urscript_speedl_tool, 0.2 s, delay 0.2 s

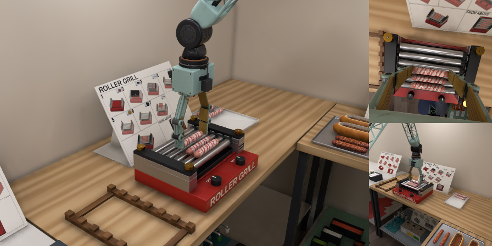R 32 551 1089, 0 100 0, 60 0 80, 123. Base. Camera 688, 1 42 91, 100 -1 0

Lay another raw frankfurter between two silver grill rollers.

speedl(in_tool([-0.001, 0.000, 0.004, 0.00, 0.00, 0.00]), a=5)
rq_move(81)
set_base([0.000, 0.000, 0.00])
